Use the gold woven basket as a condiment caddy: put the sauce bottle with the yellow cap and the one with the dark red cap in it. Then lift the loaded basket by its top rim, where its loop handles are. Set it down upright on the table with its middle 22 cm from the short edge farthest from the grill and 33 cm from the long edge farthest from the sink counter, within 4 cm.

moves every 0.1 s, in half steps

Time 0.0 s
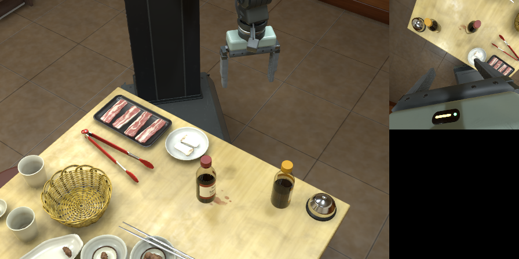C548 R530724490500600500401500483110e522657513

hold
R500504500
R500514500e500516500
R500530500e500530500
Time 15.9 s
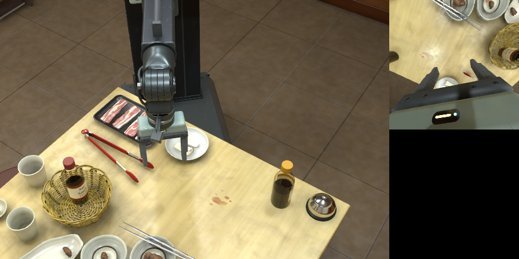C548 R479760456499600500401499483089e479693480

R609500499
R609500499
R607500498
R607500498
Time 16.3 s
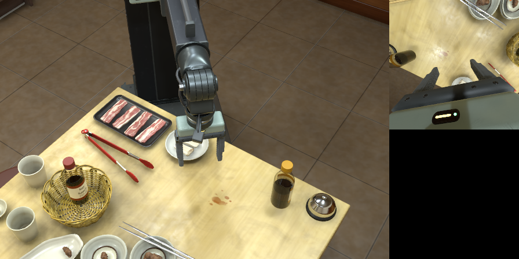C548 R502760455499600500401499483089e499693479

R609500497
R607500498
R609500497
R609500497
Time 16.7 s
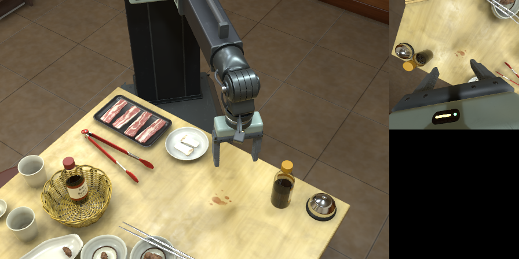C548 R525760454499600500401499483089e519693478

R607500498
R605500498
R594500498
R580500498
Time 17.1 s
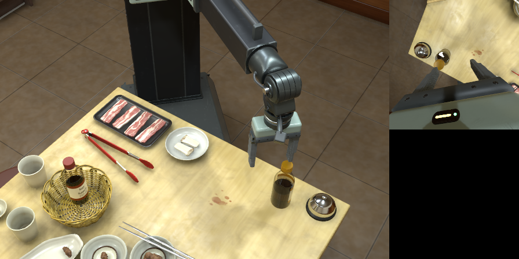C548 R547760453499600500401499483089e539693476

R557500500
R538500500
R519500500
hold
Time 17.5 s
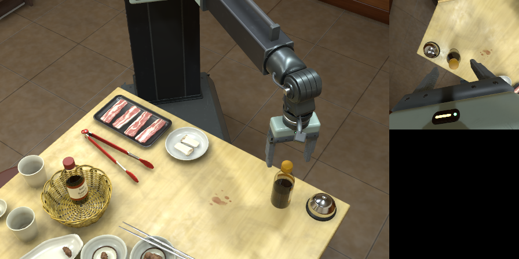C548 R556760453499600500401499483089e546693476

hold
hold
R500504500
R500514500e500514500
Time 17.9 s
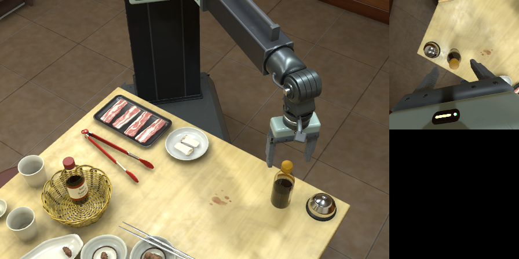C548 R556761453500600500401500483089e546693476

R500528500e500530500
R500544500e500538500
R500556500e500546500
R500560500e500546500
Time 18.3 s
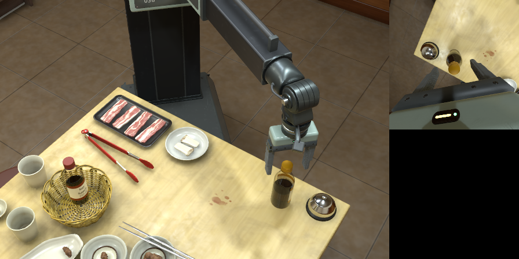C548 R556769453500600500401500483089e546701476

R498558501e500544500
R498556501e500544500
R500558500e500546500
R500558500e500544500
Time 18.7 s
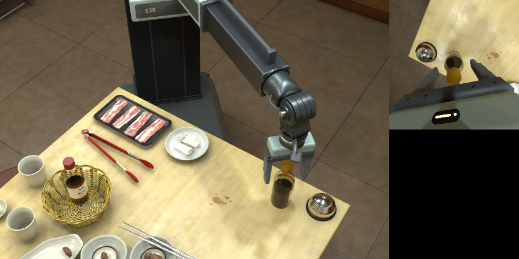C548 R556779453500600500401500483089e546711476

R500554500e500544500
R500546500e500546500
R500528500e500528500
hold
